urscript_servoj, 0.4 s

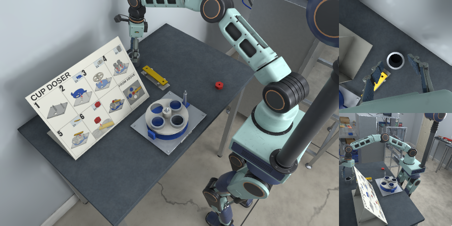R joints 13 62 28 50 -19 65 -42, 731 16 77, 11 13 -99, 75 -67 0, 83. Torso joints 411. Base. Camera -51 682 959, 38 -45 -81, -77 -64 0
servoj([0.2276, 1.0875, 0.4932, 0.8688, -0.3362, 1.1407, -0.7249])
rq_move(101)
set_torso([0.411])
set_base([0.000, 0.000, 0.0000])

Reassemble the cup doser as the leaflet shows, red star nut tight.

servoj([0.2309, 1.0956, 0.4915, 0.8802, -0.3362, 1.1184, -0.7266])
rq_move(189)
